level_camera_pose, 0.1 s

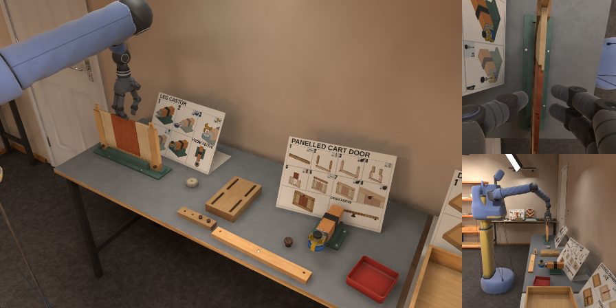R -480 823 1621, -3 100 -4, -55 -5 -83, 30, tips 0 -27 176, 15 26 178, -15 26 178. Base. Camera 1101, -1 54 84, 100 2 0
R380706655497600496445495417030t500500500i500500500m500500500 B500500500

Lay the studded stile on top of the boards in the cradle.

R382705653497600496445495417033t500495500i500504500m500504500
